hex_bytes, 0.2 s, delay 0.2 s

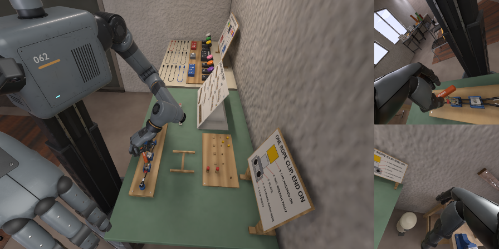R -164 262 105, 0 100 0, 88 0 -47, 96, tips 17 -13 122, 29 106 123, 6 107 125, -18 107 121. L -183 633 513, 0 100 -1, 90 0 43, 29, tips 16 -24 123, 26 -69 125, 6 -70 124, -13 -40 67. Base. Camera 794, 1 68 73, 100 -2 0

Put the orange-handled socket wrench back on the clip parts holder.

8008008008008008000008008008008008008008008008008008008007FC803885800800800B38800800800800800800800800800800800800800800800
